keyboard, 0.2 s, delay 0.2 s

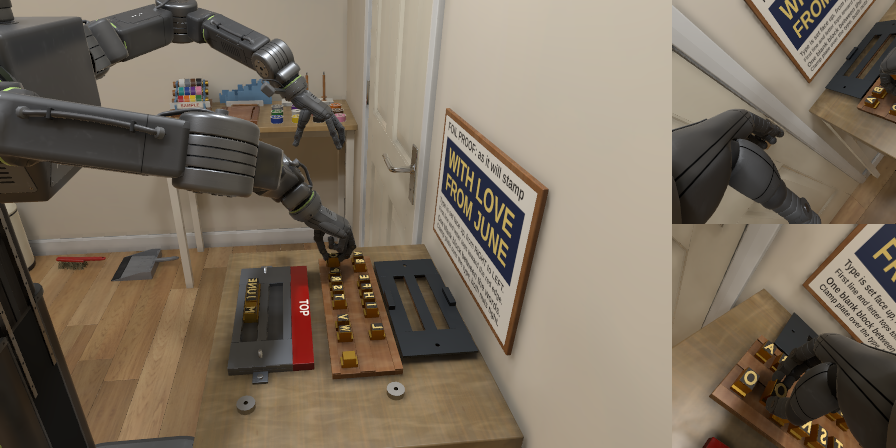R -5 502 813, 0 100 0, 100 0 10, 15, tips 13 26 104, 20 53 105, 5 54 105, -8 33 51, -18 33 45. L -41 342 1032, 0 100 0, -99 0 16, 81, tips 13 10 103, 18 -89 104, 3 -90 105, -11 -90 102, -24 -88 86. Base. Camera 555, 0 47 88, 100 0 0

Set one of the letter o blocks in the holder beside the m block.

R> a27 r1 s32 x15 ring 0 0 -1 little 0 1 -1
